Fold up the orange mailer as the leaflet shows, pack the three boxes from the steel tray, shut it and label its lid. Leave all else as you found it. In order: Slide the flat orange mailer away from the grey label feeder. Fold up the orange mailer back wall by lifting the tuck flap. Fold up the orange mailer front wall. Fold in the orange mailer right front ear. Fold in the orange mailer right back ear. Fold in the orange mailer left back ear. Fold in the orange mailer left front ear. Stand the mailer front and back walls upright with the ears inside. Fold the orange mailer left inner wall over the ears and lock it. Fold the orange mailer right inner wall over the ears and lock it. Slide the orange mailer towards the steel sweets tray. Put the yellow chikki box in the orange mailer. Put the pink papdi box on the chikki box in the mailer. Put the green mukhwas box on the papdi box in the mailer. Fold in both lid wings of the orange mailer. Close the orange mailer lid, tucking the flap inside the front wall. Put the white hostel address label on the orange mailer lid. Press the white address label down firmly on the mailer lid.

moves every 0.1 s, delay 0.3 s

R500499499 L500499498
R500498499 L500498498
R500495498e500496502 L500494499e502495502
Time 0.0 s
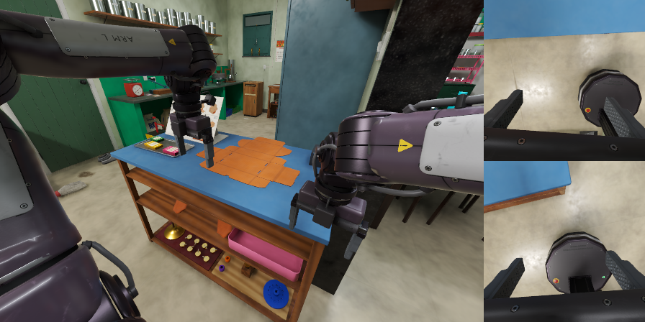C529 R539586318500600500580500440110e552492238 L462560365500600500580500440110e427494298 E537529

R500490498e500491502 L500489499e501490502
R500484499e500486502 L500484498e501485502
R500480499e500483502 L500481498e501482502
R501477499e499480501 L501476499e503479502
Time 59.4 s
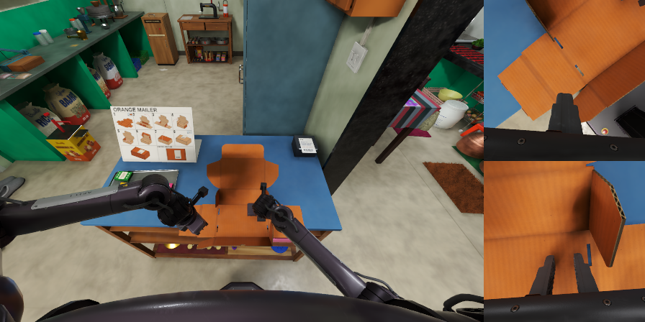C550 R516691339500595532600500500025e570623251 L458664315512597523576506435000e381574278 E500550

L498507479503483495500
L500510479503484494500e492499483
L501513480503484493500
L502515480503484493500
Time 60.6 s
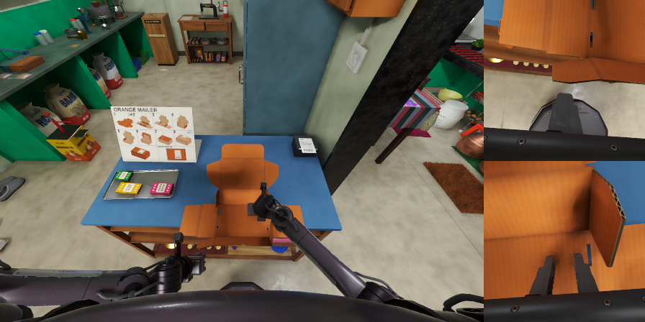C550 R516692339500595532600500500025e570623252 L457683292513589543599486499000e376582259 E500550

Le500498504
hold
hold
L501500513
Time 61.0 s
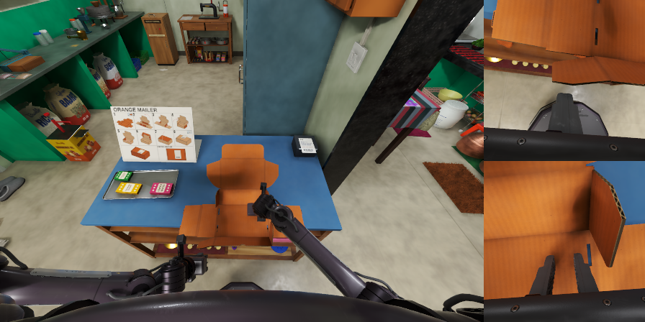C550 R516692339500595532600500500025e570623251 L457688293513589544599486500000e378586260 E500550

L501500526502500500500
L501501531
L502501530502500500500
L502500530
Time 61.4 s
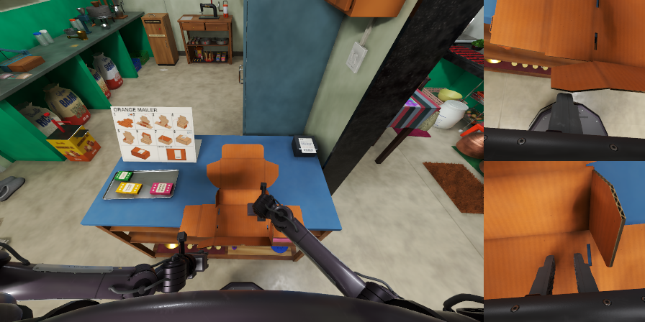C550 R516692339500595532600500500025e570623252 L457688297513589545599486500000e378586262 E500550

L503502528
L508502527e509505513
L514504524e512508516
L519504521499500500500
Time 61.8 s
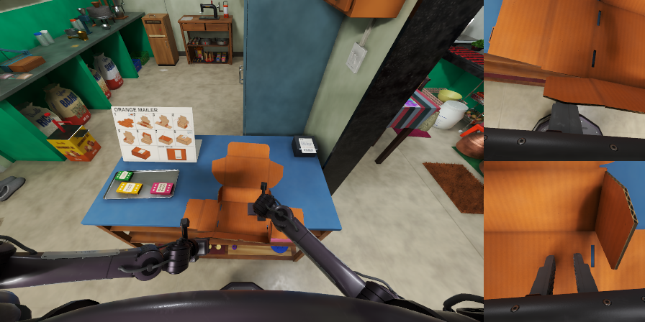C550 R516692340500595533600500499024e570623252 L457687309513587547599486500000e380586265 E500550

L522505519497500500500
L524508518496501501500
L524506514495501501500
L524500504494501500500
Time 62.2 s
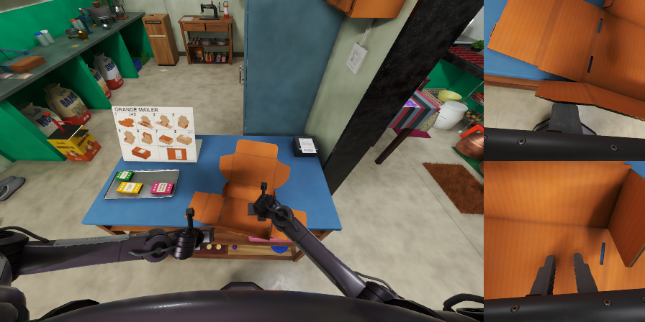C550 R517692340501594533600500499024e571623253 L461686317513587547599485500000e383587270 E500550

L526499495494501500500
L530503484494501500500e520514509
L529506477495501500500e519513506
L517505483
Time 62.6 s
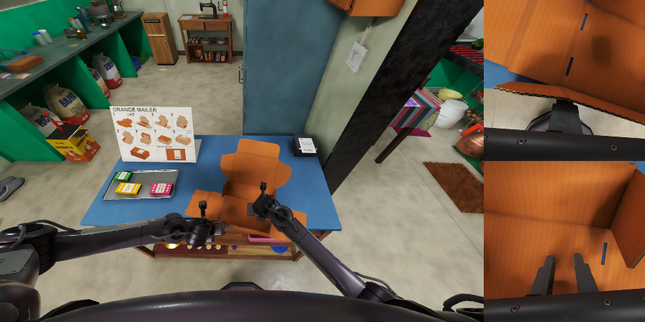C550 R516691339500595532600500499025e570623251 L471688320513591539599486500000e390593273 E500550

L505501496
L500496520500500501500
L499490540499501503500
L498484542498504504500e514497519
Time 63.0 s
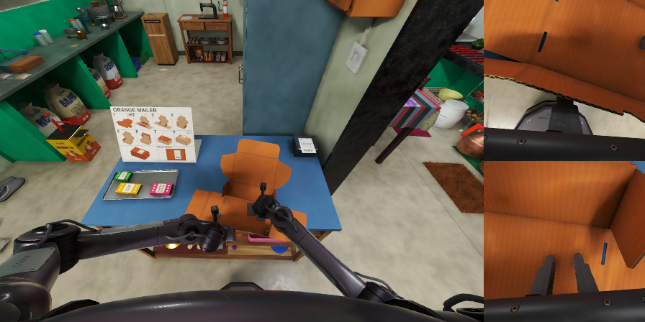C550 R515692339500595532600500499025e570623251 L480690314513593534599486500000e396599276 E500550

L500477537498507504500e513492521
L500471525497511505500e511490520
L498468514496515506500e509488519
L496471508496517506500e506487517
